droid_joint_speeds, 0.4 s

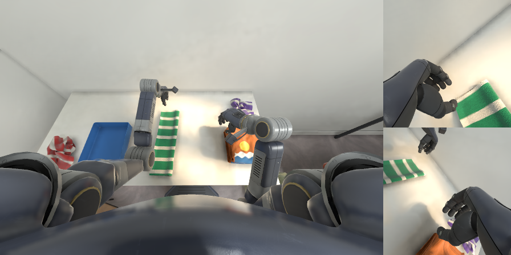R joints 1 -3 2 135 18 -92 -20, 368 -148 243, 8 4 -100, 90 42 9, 30, tips 15 24 124, 21 69 126, 4 69 126, -13 70 121, -27 72 109. L joints -6 32 3 71 -2 -69 1, 609 159 128, -7 0 -100, -100 4 7, 31, tips 15 -24 124, 21 -70 125, 4 -70 125, -12 -70 121, -27 -72 109. Torso joints 703. Base. Head 0 62. Camera 98 0 746, 47 0 -88, 0 -100 0

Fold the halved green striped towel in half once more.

[0.00, 0.01, 0.00, 0.00, 0.00, -0.01, 0.00, 0.68, 0.000, 0.000, 0.000, 0.000, 0.000, 0.000, 0.000, 0.000, 0.000, 0.000, 0.000, 0.000, 0.000, 0.000, 0.000, -0.02, -0.01, 0.04, 0.03, 0.01, -0.08, -0.05, 0.68, 0.000, 0.000, 0.000, 0.000, 0.000, 0.000, 0.000, 0.000, 0.000, 0.000, 0.000, 0.000, 0.000, 0.000, 0.000, -0.002, 0.000, 0.000, 0.000, 0.00, 0.00]
